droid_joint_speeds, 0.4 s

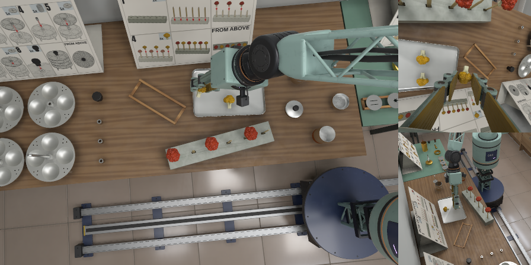R joints 42 42 102 40 16 16, 753 -567 983, 41 -14 -90, 91 -4 42, 38. Torso joints 157. Base. Camera 788 -314 1807, -1 -13 -99, -99 10 0

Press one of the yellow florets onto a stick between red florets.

[-0.41, -0.17, 0.46, 0.73, -1.02, -0.63, 0.81, 0.000, 0.000, 0.000, 0.000]
